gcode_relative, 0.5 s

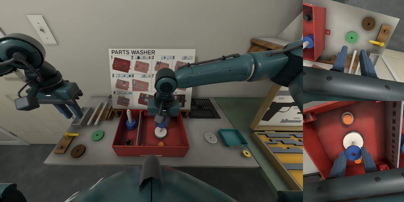R 376 -43 112, 1 -1 -100, 2 100 -1, 33. L 347 273 202, 0 0 -100, 2 100 0, 28. Base. Head 0 42. Camera 113 0 478, 74 0 -67, 0 -100 0

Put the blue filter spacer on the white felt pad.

T1 G91 G1 X-3.0 Y0.5 Z-4.1 A0.0 B0.0 C0.0 S0.1
